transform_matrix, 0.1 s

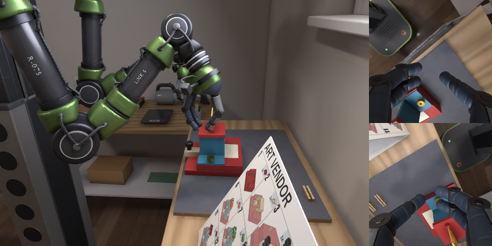R 439 -78 231, -4 2 -100, -92 39 4, 14, tips 0 -16 145, 12 15 147, -12 15 147. L 358 320 174, 0 -1 -100, 71 71 -1, 26, tips 0 22 146, 12 -21 147, -12 -21 147. Base. Camera 481 -717 506, -13 91 -39, 99 12 -5
right matrix: -0.391 -0.920 -0.036 0.439 -0.920 0.391 0.017 -0.078 -0.002 0.040 -0.999 0.231; gripper: 0.014; thumb: 0.000 -0.016 0.145; index: 0.012 0.015 0.147; middle: -0.012 0.015 0.147
left matrix: -0.707 0.708 0.000 0.358 0.708 0.707 -0.009 0.320 -0.006 -0.006 -1.000 0.174; gripper: 0.026; thumb: 0.000 0.022 0.146; index: 0.012 -0.021 0.147; middle: -0.012 -0.021 0.147
base: 0.000 0.000 0.000

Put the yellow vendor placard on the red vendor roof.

right matrix: -0.500 -0.866 -0.015 0.432 -0.866 0.500 0.007 -0.141 0.002 0.016 -1.000 0.227; thumb: 0.000 -0.017 0.145
left matrix: -0.707 0.708 0.000 0.358 0.708 0.706 -0.008 0.320 -0.005 -0.006 -1.000 0.174
